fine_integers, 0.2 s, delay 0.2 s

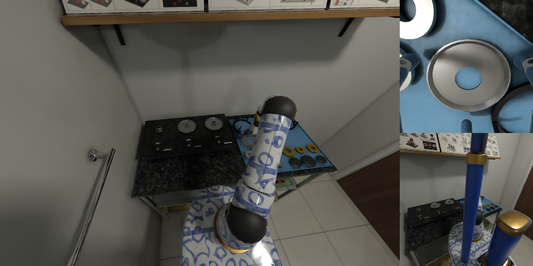R 524 -281 35, 0 -1 -100, 100 5 0, 136, tips 0 -76 146, 66 38 146, -65 38 147. Base. Camera 17 141 757, 64 -9 -76, -13 -99 0
52408,-28135,3538,21637,22648,-145,13581,0,-7631,14640,6597,3778,14621,-6519,3785,14661,0,0,0

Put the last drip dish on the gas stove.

52639,-28058,3033,21628,22637,-141,13610,0,-7646,14635,6617,3799,14611,-6534,3803,14653,2,4,0
